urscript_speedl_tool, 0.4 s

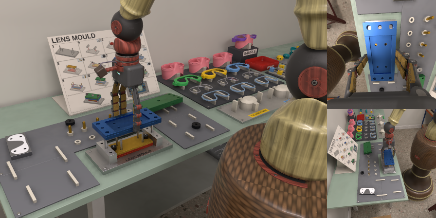R -87 459 817, 0 100 0, -60 0 80, 83. Base. Camera 573, 2 46 89, 100 -4 0

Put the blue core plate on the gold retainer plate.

speedl(in_tool([-0.018, 0.004, 0.017, 0.00, 0.00, 0.00]), a=5)
rq_move(122)
set_base([0.000, 0.000, 0.000])
